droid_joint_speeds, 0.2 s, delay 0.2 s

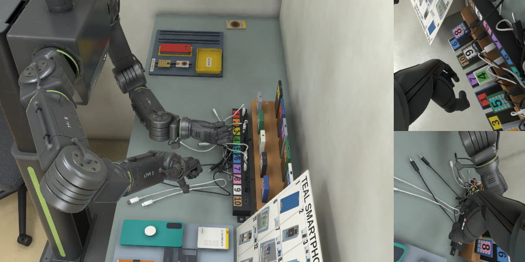R joints 107 65 -146 128 52 -15 -12, 394 -195 99, 35 -6 -93, 7 100 -3, 14, tips 14 21 90, 14 58 92, 5 37 62, -8 34 55, -17 32 50. L joints 11 5 -59 100 -72 -63 0, 487 -14 139, 79 60 -14, -62 77 -17, 13, tips 14 -22 90, 14 -57 91, 5 -36 62, -8 -34 56, -18 -33 50. Torso joints 791. Base. Camera 492 -991 1109, -7 70 -71, 99 11 0

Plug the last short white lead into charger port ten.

[-0.44, -0.07, 0.46, -0.22, 0.96, -0.69, -0.90, 0.82, 0.000, 0.000, 0.000, 0.000, 0.000, 0.000, 0.000, 0.000, 0.000, 0.000, 0.000, 0.000, 0.000, 0.000, 0.000, 0.00, 0.00, 0.00, -0.01, -0.01, 0.00, 0.02, 0.84, 0.000, 0.000, 0.000, 0.000, 0.000, 0.000, 0.000, 0.000, 0.000, 0.000, 0.000, 0.000, 0.000, 0.000, 0.000, 0.004, 0.000, 0.000, 0.00]
